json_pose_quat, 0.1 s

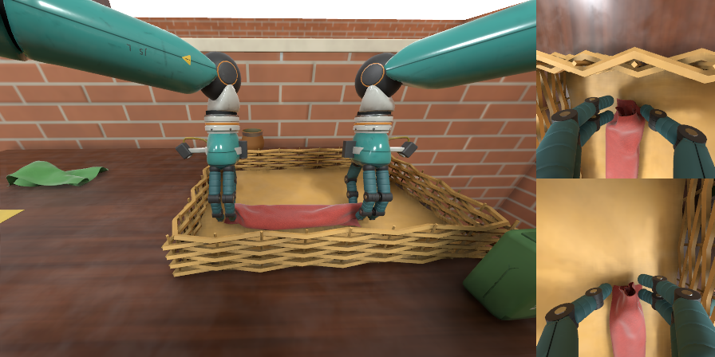R 491 -187 35, -22 -1 -97, -97 -1 22, 35, tips 0 -28 145, 12 25 147, -12 25 147. L 487 80 35, -22 -1 -98, 98 2 -22, 36, tips 0 29 146, 12 -24 147, -12 -24 147. Base. Head 0 29. Camera 199 0 260, 88 0 -48, 0 -100 0
{"right": {"position": [0.491, -0.187, 0.035], "rotation": [0.081, 0.708, -0.697, -0.078], "gripper": 0.035, "thumb": [0.000, -0.028, 0.145], "index": [0.012, 0.025, 0.147], "middle": [-0.012, 0.025, 0.147]}, "left": {"position": [0.487, 0.080, 0.035], "rotation": [0.075, -0.696, -0.710, 0.078], "gripper": 0.036, "thumb": [0.000, 0.029, 0.146], "index": [0.012, -0.024, 0.147], "middle": [-0.012, -0.024, 0.147]}, "base": [0.000, 0.000, 0.000], "head": [0.001, 0.500]}

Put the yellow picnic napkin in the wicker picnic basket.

{"right": {"position": [0.491, -0.189, 0.034], "rotation": [0.075, 0.709, -0.698, -0.073], "gripper": 0.041, "thumb": [0.000, -0.030, 0.145], "index": [0.012, 0.028, 0.147], "middle": [-0.012, 0.028, 0.147]}, "left": {"position": [0.486, 0.080, 0.035], "rotation": [0.070, -0.696, -0.711, 0.073], "gripper": 0.041, "thumb": [0.000, 0.030, 0.145], "index": [0.012, -0.028, 0.147], "middle": [-0.012, -0.028, 0.147]}}
